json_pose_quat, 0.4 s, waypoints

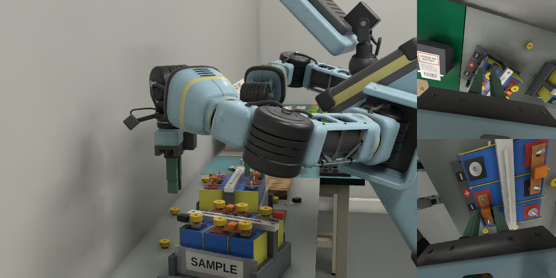R 419 -28 131, 1 0 -100, 98 18 1, 30. L 456 404 203, 0 0 -100, 18 -98 0, 16. Base. Camera -34 1432 511, 37 -91 -18, -93 -37 -2
{"right": {"position": [0.419, -0.028, 0.131], "rotation": [0.003, 0.640, 0.769, 0.004], "gripper": 0.030}, "left": {"position": [0.456, 0.404, 0.203], "rotation": [0.001, 0.996, 0.092, 0.002], "gripper": 0.016}, "base": [0.000, 0.000, 0.000]}

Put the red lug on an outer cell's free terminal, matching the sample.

{"right": {"position": [0.427, -0.046, 0.161], "rotation": [0.003, 0.640, 0.768, 0.005]}, "left": {"position": [0.456, 0.403, 0.203], "rotation": [-0.001, 0.996, 0.092, 0.002]}}
